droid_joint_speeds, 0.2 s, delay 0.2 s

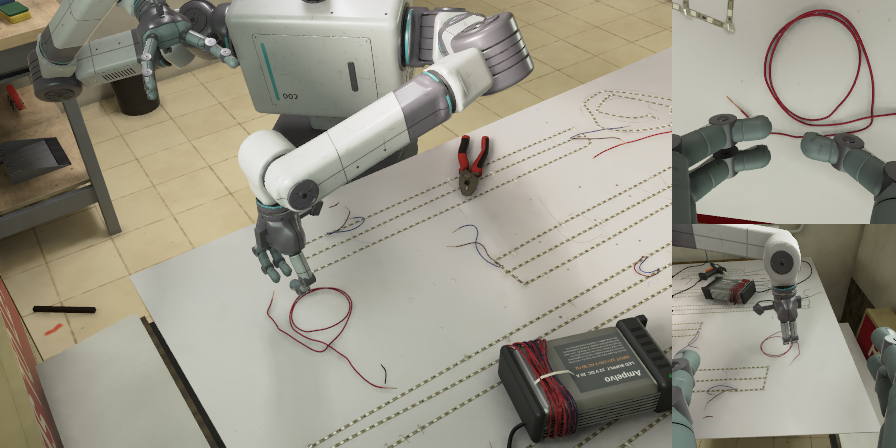R joints 62 69 -1 141 -86 66 -68, 437 -134 329, 66 65 -37, 71 -71 0, 126, tips 0 -75 146, 12 74 147, -12 74 147. L joints 131 22 -119 76 -64 77 99, 646 67 73, 2 -1 -100, 59 81 1, 20, tips 0 20 130, 12 -16 131, -12 -17 130. Torso joints 133. Camera 1434 402 875, -74 -23 -63, -24 97 -7

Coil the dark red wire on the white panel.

[0.00, 0.00, 0.00, 0.00, 0.00, 0.00, 0.00, 0.00, 0.000, 0.000, 0.000, 0.000, 0.000, 0.000, 0.000, 0.000, 0.000, -0.08, 0.08, 0.13, -0.03, -0.16, 0.06, -1.32, 0.87, 0.000, 0.000, 0.000, 0.000, 0.000, 0.000, 0.000, 0.000, 0.000, 0.000]
